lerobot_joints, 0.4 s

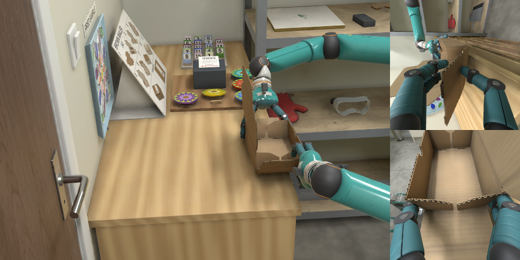R joints 94 68 -59 80 135 -62 19, 606 -117 30, 0 82 -57, 100 0 1, 126, tips 0 -75 145, 12 75 145, -12 73 147. L joints 74 73 -33 92 137 -61 -69, 564 148 85, 6 -92 -38, 2 39 -92, 22, tips 0 19 143, 12 -20 145, -12 -20 145. Torso joints 314. Base. Camera 820 1253 801, 0 -88 -48, -100 2 -4
{"right_j1.pos": 94.2, "right_j2.pos": 67.6, "right_j3.pos": -58.6, "right_j4.pos": 79.8, "right_j5.pos": 135.0, "right_j6.pos": -62.1, "right_j7.pos": 18.8, "right_grip.pos": 100, "right_thumb_x.pos": 0.0, "right_thumb_y.pos": -75.0, "right_thumb_z.pos": 145.2, "right_index_x.pos": 11.5, "right_index_y.pos": 75.2, "right_index_z.pos": 145.5, "right_middle_x.pos": -11.5, "right_middle_y.pos": 72.7, "right_middle_z.pos": 146.7, "left_j1.pos": 73.8, "left_j2.pos": 73.3, "left_j3.pos": -32.5, "left_j4.pos": 92.2, "left_j5.pos": 137.5, "left_j6.pos": -61.4, "left_j7.pos": -69.4, "left_grip.pos": 17, "left_thumb_x.pos": 0.0, "left_thumb_y.pos": 18.8, "left_thumb_z.pos": 143.5, "left_index_x.pos": 11.5, "left_index_y.pos": -19.8, "left_index_z.pos": 145.1, "left_middle_x.pos": -11.5, "left_middle_y.pos": -20.0, "left_middle_z.pos": 145.2, "t1.pos": 314.0, "forward.pos": 0.0, "left.pos": 0.0, "turn_left.pos": 0.0}

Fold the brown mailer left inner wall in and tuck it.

{"right_j1.pos": 94.0, "right_j2.pos": 67.5, "right_j3.pos": -58.6, "right_j4.pos": 79.7, "right_j5.pos": 135.1, "right_j6.pos": -62.2, "right_j7.pos": 18.4, "right_grip.pos": 92, "right_thumb_x.pos": 0.0, "right_thumb_y.pos": -48.0, "right_thumb_z.pos": 152.3, "right_index_x.pos": 11.5, "right_index_y.pos": 54.1, "right_index_z.pos": 152.3, "right_middle_x.pos": -11.5, "right_middle_y.pos": 50.0, "right_middle_z.pos": 152.2, "left_j1.pos": 74.3, "left_j2.pos": 72.2, "left_j3.pos": -33.1, "left_j4.pos": 90.7, "left_j5.pos": 137.2, "left_j6.pos": -63.1, "left_j7.pos": -70.1, "left_grip.pos": 2, "left_thumb_x.pos": 0.0, "left_thumb_y.pos": 7.8, "left_thumb_z.pos": 140.6, "left_index_x.pos": 11.5, "left_index_y.pos": -10.5, "left_index_z.pos": 143.5, "left_middle_x.pos": -11.5, "left_middle_y.pos": -10.9, "left_middle_z.pos": 143.5, "t1.pos": 313.9, "forward.pos": 0.1, "left.pos": 0.1, "turn_left.pos": 0.0}
